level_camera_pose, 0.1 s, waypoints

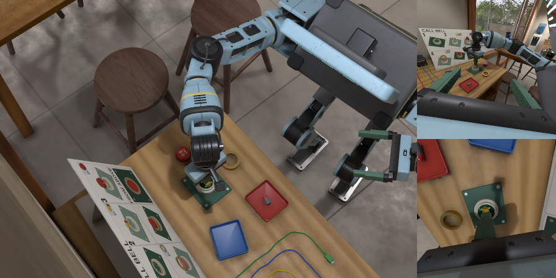R -18 1623 646, 0 100 0, -77 0 -64, 0. L 380 1427 636, -96 20 21, 23 10 97, 110. Base. Camera 2481, -1 90 43, 100 1 0
R496906412500600500423500436000 L595857409404520521523510597110 B500500500

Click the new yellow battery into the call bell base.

R496907412500600500423500436000
